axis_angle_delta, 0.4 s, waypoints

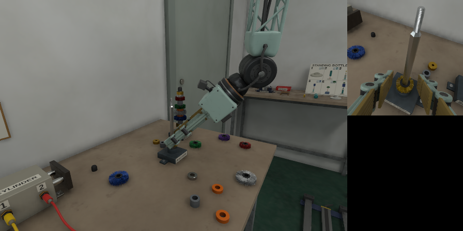R 617 -438 78, 68 23 -69, 32 -95 0, 56. Camera 266 48 351, 56 -77 -30, -81 -58 -2

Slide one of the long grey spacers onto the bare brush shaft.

position: -6.4 2.4 1.0; rotation: -0.02 0.08 1.00 5.0; gripper: 4.1
